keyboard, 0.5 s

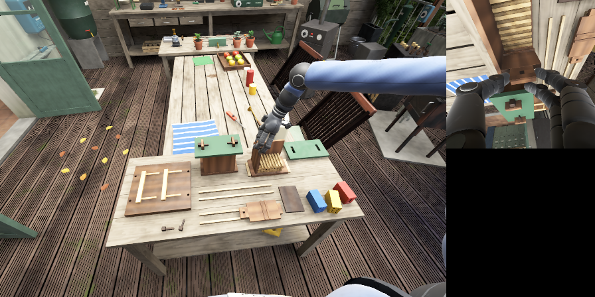R 166 671 650, -35 93 -7, -8 -11 -99, 36, tips 0 -31 177, 15 36 179, -15 19 175. Base. Camera 864, 0 73 68, 100 0 0

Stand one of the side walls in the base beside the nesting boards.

> z23 thumb 0 -10 0 index 0 7 0 middle 0 18 2
